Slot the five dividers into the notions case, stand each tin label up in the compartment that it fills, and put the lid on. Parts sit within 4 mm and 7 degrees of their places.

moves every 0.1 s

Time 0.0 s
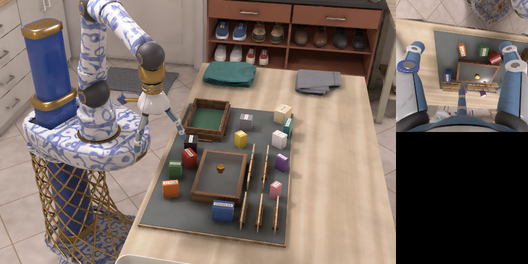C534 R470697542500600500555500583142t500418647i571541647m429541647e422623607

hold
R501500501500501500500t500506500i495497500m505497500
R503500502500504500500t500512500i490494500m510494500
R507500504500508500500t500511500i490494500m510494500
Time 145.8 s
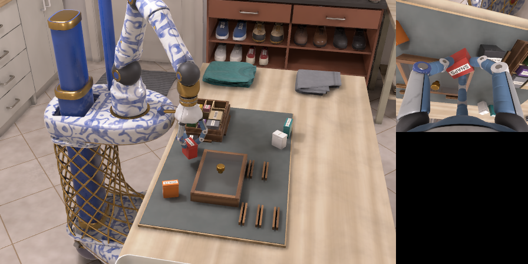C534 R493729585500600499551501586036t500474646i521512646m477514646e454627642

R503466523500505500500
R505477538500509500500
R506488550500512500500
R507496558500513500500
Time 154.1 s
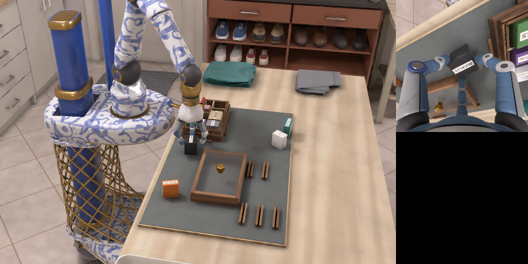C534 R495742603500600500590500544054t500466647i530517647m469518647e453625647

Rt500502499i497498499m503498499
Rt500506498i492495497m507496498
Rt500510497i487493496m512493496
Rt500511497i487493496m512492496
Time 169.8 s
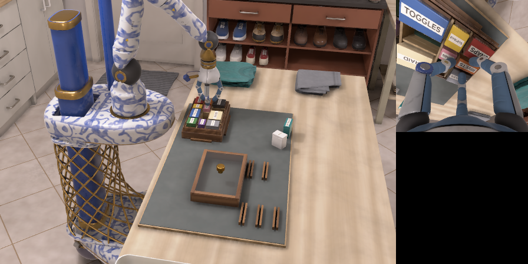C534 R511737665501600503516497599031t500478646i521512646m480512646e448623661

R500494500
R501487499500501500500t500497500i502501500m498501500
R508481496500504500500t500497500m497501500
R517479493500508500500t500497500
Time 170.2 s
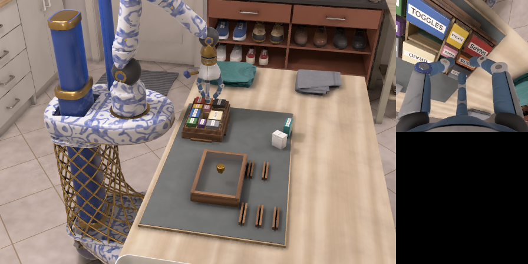C534 R512733665502600503518497598034t500475647i522513646m479512646e446622662

R530486488500513501500m498501500
R540495483500518501500
R552500479500524501500
R558500476499527501500
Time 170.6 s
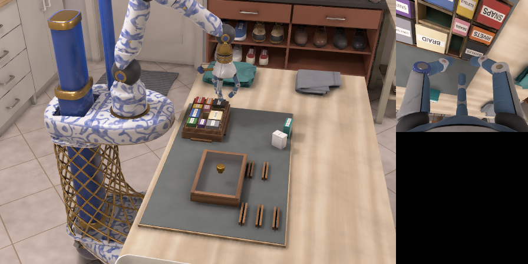C534 R528729658501600502543498590037t500473647i523513646m477513646e458625657

R561500476499528500500e549521482
R562501475499529500500
R562501474499529500500
R562501475499529499500
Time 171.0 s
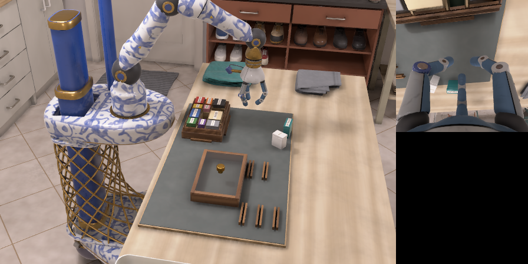C534 R554729648499600501575500566037t500473647i523513646m477513646e480636651

R562501476499529499500
R560501476499528499500
R552502479499524499500
R542503483499519499500
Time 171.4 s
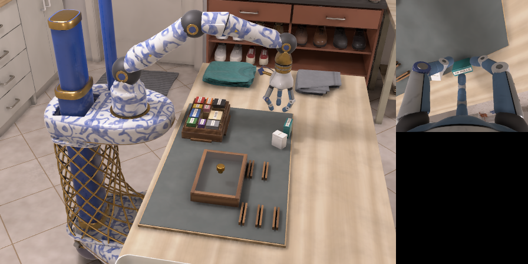C534 R579729638499600500595501531037t500473647i523513646m477513646e500656649

R529508489499513499500
R519514493499509499500
R509515497
R503512499
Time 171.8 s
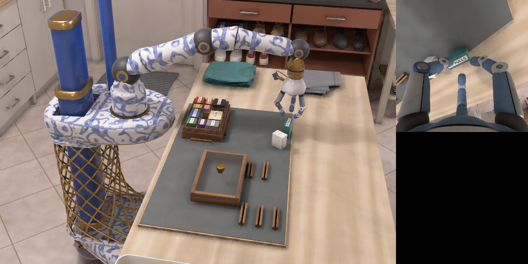C534 R587734635499600500598501518037t500473647i523513646m477513646e508669648

R500507500
R500502500
hold
hold
hold
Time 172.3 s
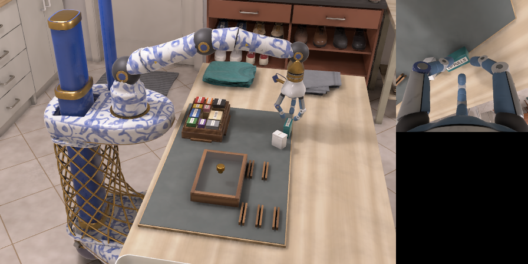C534 R587735635500600499598500518037t500473647i523513646m477513646e508669648

R500502500
R500505500
R500508500
R500511500
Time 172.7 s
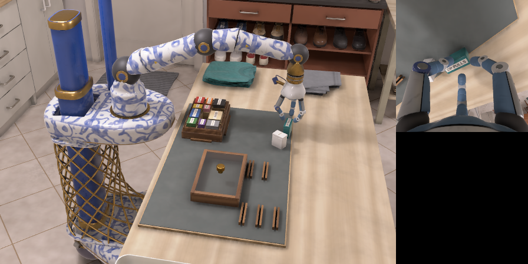C534 R587738635500600499598501518037t500473647i523513646m477513646e508670648

R500510500
R500508500t500503500i498499500m502499500
R500505500t500505500i496498500m504498500
R500503500t500505500
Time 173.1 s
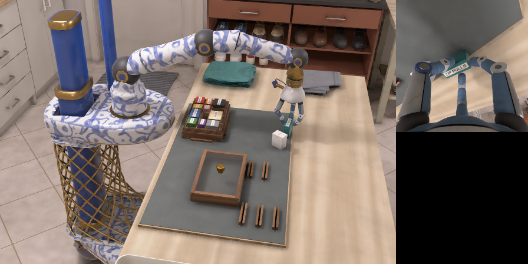C534 R588741635500600499598501518032t500477647i521512646m479512646e508670648

Rt500505500i496498500m504498500
Rt500505500i496497500m504498500
R500500500t500502499i498499499m502499499
Rt500504497i494496497m506496497
Rt500508496i490494495m510494495
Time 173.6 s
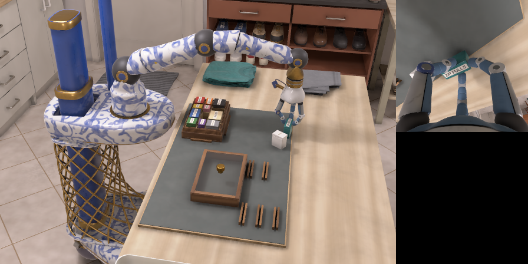C534 R588741635500600499598500518027t500479646i518511646m481511646e508670648

Rt500509496i490494495m510493495
hold
Rm510493495
hold
Ri491495496
R500499500t500509497m510492495
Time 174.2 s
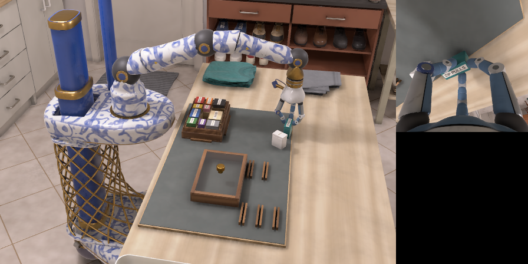C534 R588741635500600499598500518025t500480646i517510645m482511646e508670648

R500493500
R499486500
R496473501500499500500
R490462502
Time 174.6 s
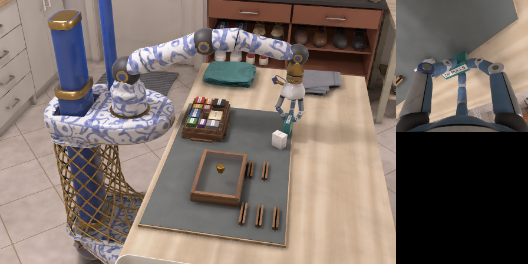C534 R587737635500600499598500518025t500480646i516510645m482511646e507668649

R479460504500499500500
R466465506500498500500
R453477508500497500500
R443488510500497501500
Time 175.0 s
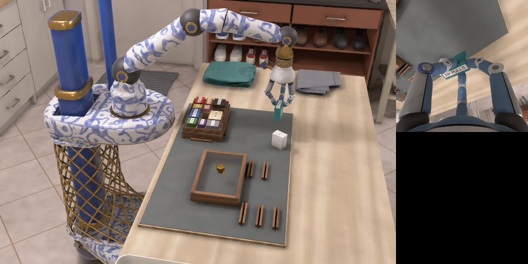C534 R577722637501600499598500520025t500480646i516510645m482511646e494649650

R437495511500497501500
R436498512500496501500
R436499512500496501500
R436499512500496501500
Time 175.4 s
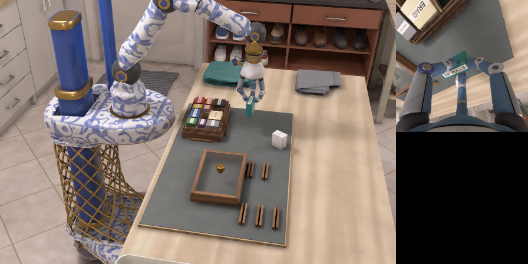C534 R550721641501600499597500526025t500480646i516510645m482511646e471631654

R437499511500497501500t500509496m510491495
R438499511499496501500
R441499511
R447500510500497502500
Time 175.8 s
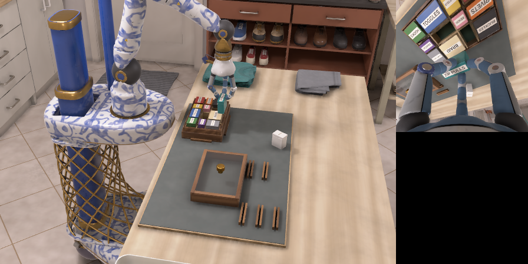C534 R521721646502600497595499531025t500480646i516510645m481510646e448622660

R460504507
R472508505500498502500i493495497
R485510502
R494509501
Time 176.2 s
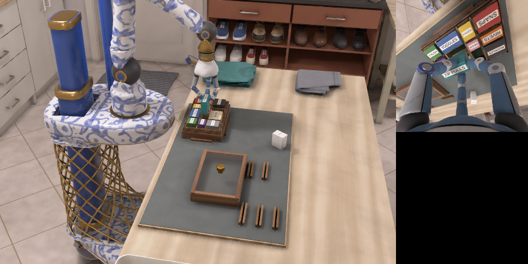C534 R508724648500600497594501533025t500480646i516510645m481510646e438621663

R499506500t500506497i497497498m507493496
Ri497497499
Rt500507497
hold
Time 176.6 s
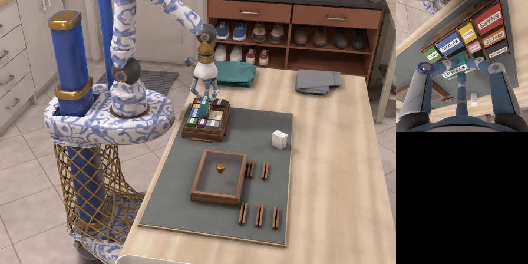C534 R508725648500600497594501533025t500479646i517510646m481510646e439621662

hold
R500500500
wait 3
R500502500501499500500
R500506500501499501500
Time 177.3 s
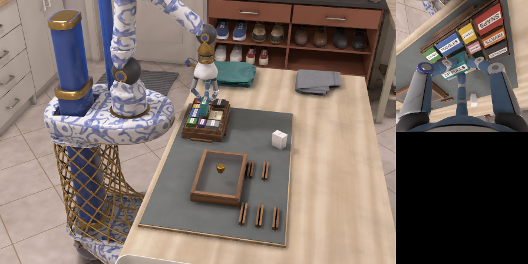C534 R508726649500600498594501534025t500479646i517510646m481510646e440621662

R500509500501499501500
R500512500
R500517500
R500520500
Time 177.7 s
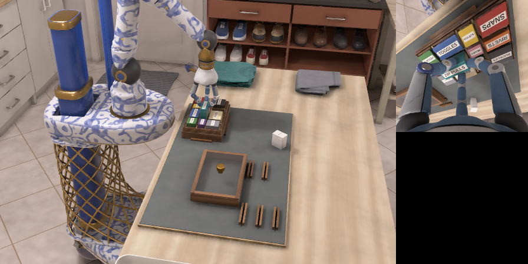C534 R508732649499600499594502535025t500479646i517510646m481510646e443622661

R500519500
R500514500t500506498i497498499m506494497
R500509500t500502499i499499499m502498499
R500504500t500499500i501500500m499500500
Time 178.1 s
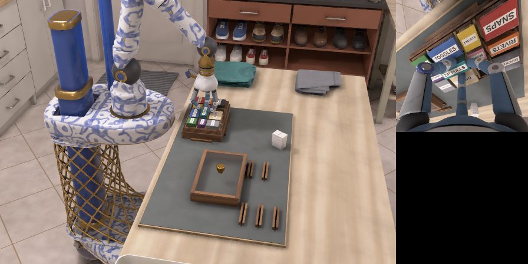C534 R508738648499600499594502535026t500478646i517510646m481511646e448622660

Rt500499500i501501500m499501500
Rt500498500i502501500m498501500
Rt500498500i502501500m498501500
Rt500498500i502501500m498501500
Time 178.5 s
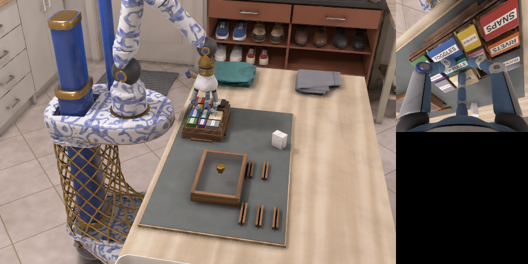C534 R508738649499600499594502535030t500476646i519511646m479512646e448622660

Rt500498500
hold
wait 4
Rt500501500
R500497500
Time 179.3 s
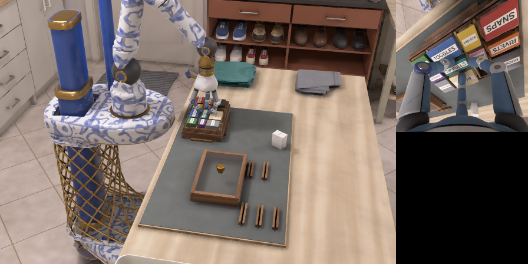C534 R508738648499600499594502535033t500475646i520511646m478512646e448622660

R500491500
R503484498t500495500i506503500m496502500
R509478495i506504500
R519481489t500495500
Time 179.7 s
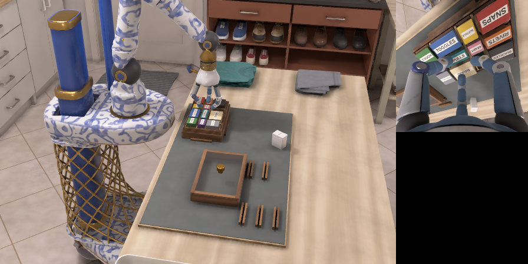C534 R510730647499600499594501535041t500471646i525514646m475514646e445622660

R531489483500501500500
R541497477
R550500472500501500500
R554501470500501499500m499501500
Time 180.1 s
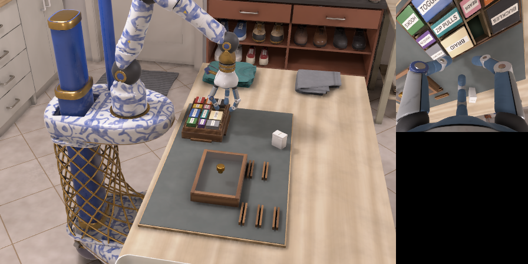C534 R529729637498600499594502533044t500470646i526515646m474514646e459625655

R556501469500502499500
R557501468
R556501469500501499500
R556501469500501498500
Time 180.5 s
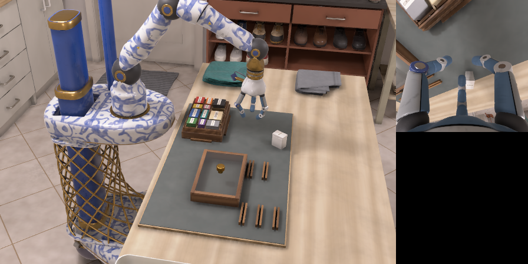C534 R552729624498600500595502531045t500470646i526515646m473515646e478636647

R556501469
R551501471499501499500
R544502475499502499500
R532506482
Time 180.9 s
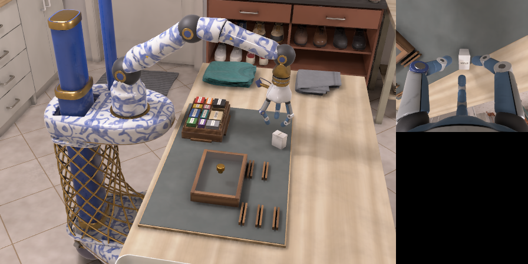C534 R572729614498600500596501529045t500470646i526515646m473515646e496654640

R521512488
R511515494
R504513498
R501509499500500499500
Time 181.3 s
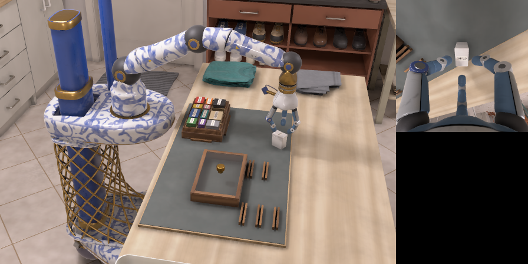C534 R577735611499600500596501529045t500470646i526515646m473515646e501662638

hold
hold
hold
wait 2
R499502500
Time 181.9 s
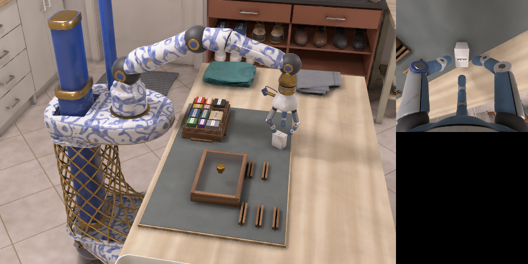C534 R577735611500600500596500529045t500470646i526515646m473515646e501662638

R499505500
R499508500
R500511500
R500511500
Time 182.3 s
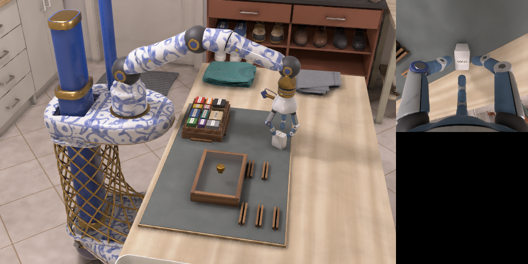C534 R576739611500600500596500529045t500470646i526515646m473515646e501663637

R500508500t500502500i499499500m501499500
R500505500t500504500i497498500m503498500
R500503500t500504500
Rt500504500i497498500m503498500
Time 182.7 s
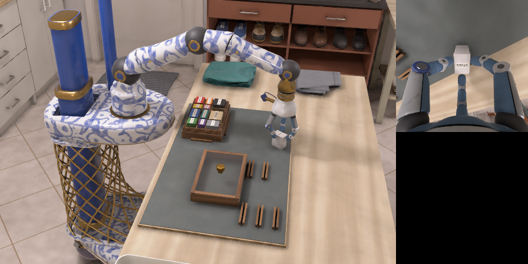C534 R576741611500600500596500529039t500473646i524514646m476514646e501664637

Rt500504500i497498500m503498500
Rt500504500i497498500m503498500
Rt500499500i501500500m503498500
Rt500501500i500499500m500501500
Rt500505498i495497498m504498498
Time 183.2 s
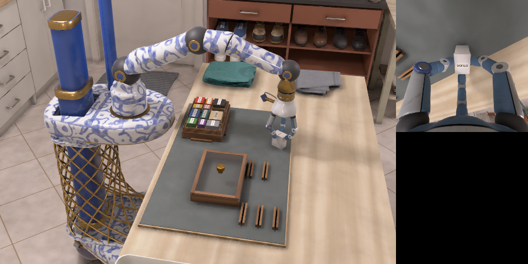C534 R576741611500600500596500529036t500474647i523514647m478512646e501663637

Rt500509497i489494496m508496497
Rt500509496i488493495m510494496
hold
Rt500508497
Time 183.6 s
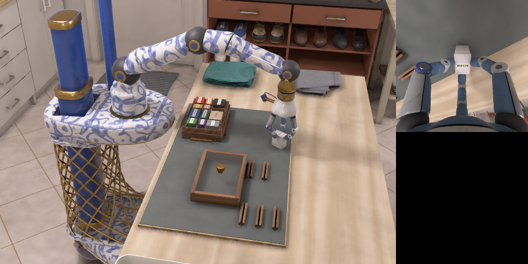C534 R576741611500600500596500529032t500477646i521513646m480512646e501663637

R500498500t500506498i492494497m506497498
R500493500
R499485501
R496472503500499500500
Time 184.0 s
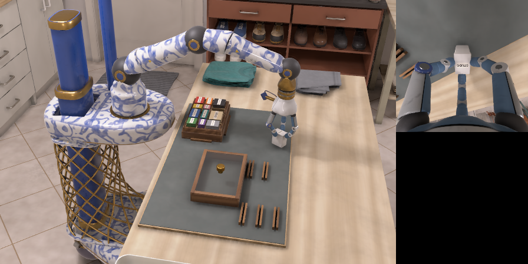C534 R576739611500600500596500529032t500477646i521513646m480512646e501663638

R491461507500497500500
R482459515500494500500
R472465523500492500500
R461478531500489500500t500507498i491493496m508496497
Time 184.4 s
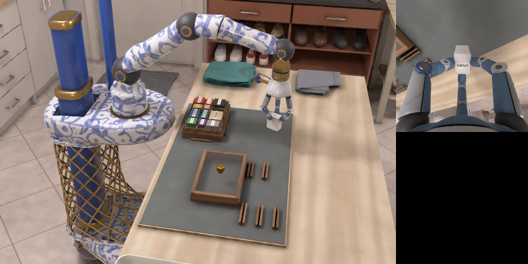C534 R569723617500600499593500537032t500477646i521513646m480512646e492649642

R453489538501486501500t500508497i490492495m509495496
R449496541501485501500t500509497i488491495m510495496
R448498543500485501500
R448499542500485501500
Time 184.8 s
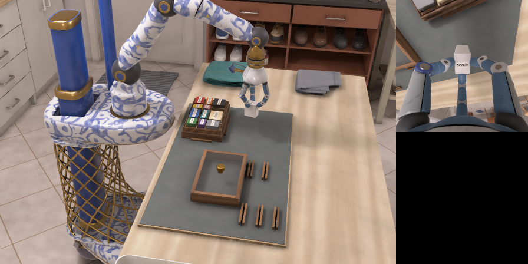C534 R549720633501600499584500555031t500477646i521513646m481511645e473632650

R448500542501484501500t500510496m509495496
R451500539501485502500
R457500536501487502500
R467504528501490501500
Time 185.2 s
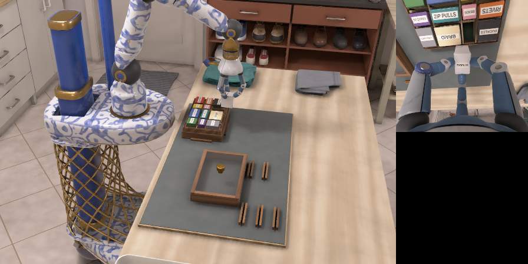C534 R530720647501600499572500570031t500477646i521513646m481511645e455624658

R476508520501493501500
R487510511
R495510505500499501500
R499507501
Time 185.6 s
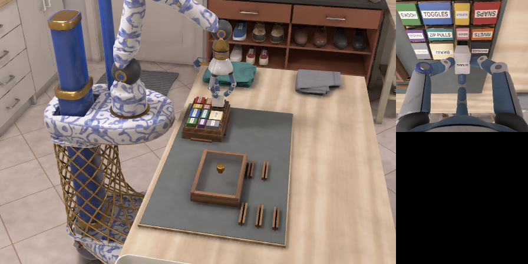C534 R521724655500600500565500576031t500477646i521513646m481511645e450623660

hold
hold
hold
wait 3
R500502500501499501500
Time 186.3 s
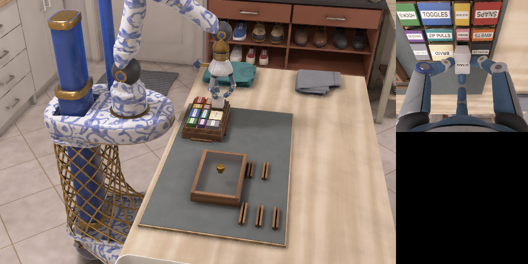C534 R521725655499600500565500576031t500477646i521513646m481511645e451623660

R501506501501499502500
R501509500
R500512500
R499517500
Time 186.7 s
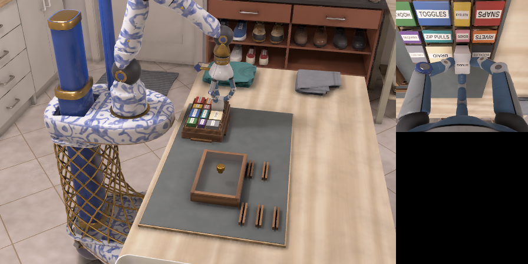C534 R521730655498600501565501576031t500477646i521513646m481511645e454624659

R500520500
R500519500
R500515500t500507498i491493496m506497498
R500509500t500502499i497498499m502499499
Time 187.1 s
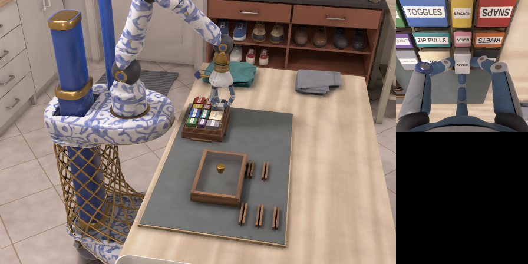C534 R522737655498600501565501576032t500476647i521513646m480511646e458625657

R500504500t500499500i501500500m499500500
Rt500499500i501501500m499501500
Rt500498500i502501500m499501500
Rt500498500i502501500m498501500
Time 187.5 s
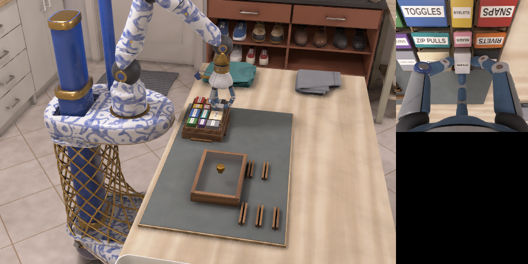C534 R522737655498600501565501576035t500475647i523514647m479512646e459625657

hold
Rt500498500m499500500
Ri502500500
hold
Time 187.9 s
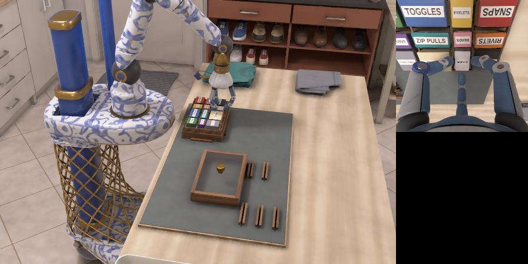C534 R522737655498600501565501576039t500472646i525515646m477513646e459625657

Ri501500500
hold
Rt500501500
R500495500
R500489499t500502500i498499500m500500501
R500482494500501500500i497498499m502499499
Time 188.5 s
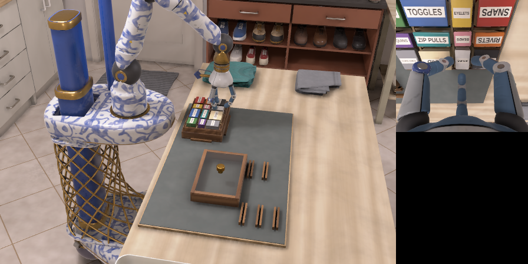C534 R522735655498600501565501576038t500473646i525514646m477513646e458625658

R500479487500502500500t500505499i493496498m507497498
R499484475500504500500t500501500i499500500m500501500
R499492463500506500500t500499500i501500501
R499498451500508500500
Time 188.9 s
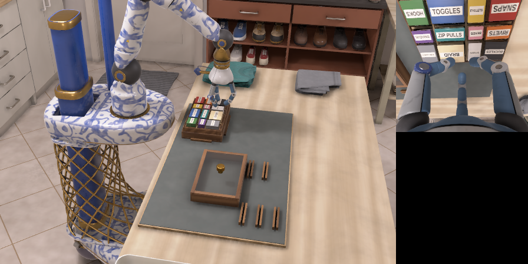C534 R521729645498600501569501573033t500476646i522513646m479512646e455624656

R499500443499509500500
R498500439499510500500
R498500438499510499500
R498500437499510499500
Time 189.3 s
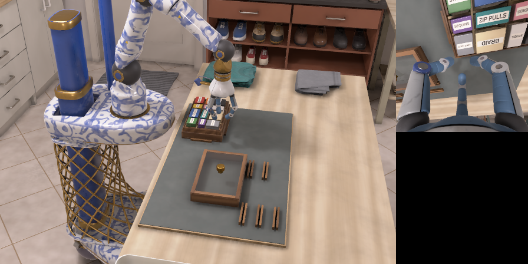C534 R521729620499600501578500562036t500474646i523513647m478513646e458626649

R498500438499510500500
R498500439499510500500
R498501438499510500500
R498501438499510499500
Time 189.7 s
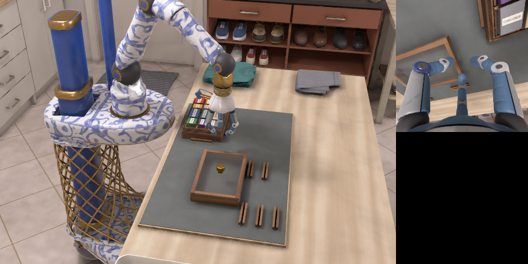C534 R520729594499600501587500550036t500474646i523513647m478513646e464631639

R498500438499510499500
R498500442499509499500
R499501449499508500500
R499505460499507500500
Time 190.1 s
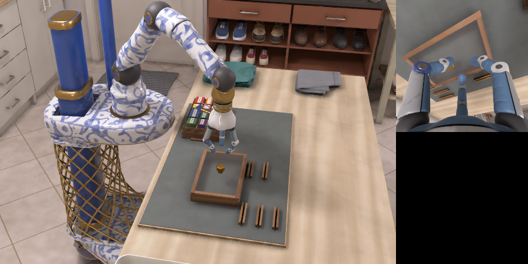C534 R520729570499600501592500538036t500474646i523513647m478513646e470639626

R499509472499505500500
R500511484498503499500
R500510493
R500506498
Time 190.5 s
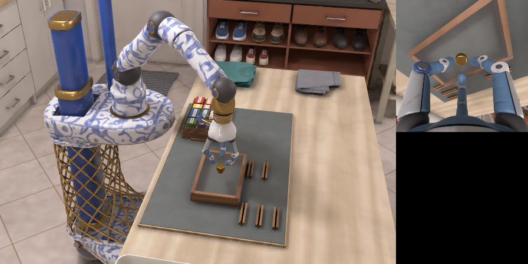C534 R520733561500600500594500533036t500474646i523513647m478513646e472644621

R500502500500500500500
hold
hold
hold
R500502500
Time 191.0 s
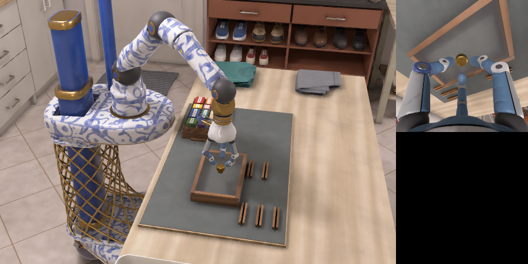C534 R520734561500600500594500533036t500474646i523513647m478513646e472644621

R500506499
R500510499
R500512500
R500512500
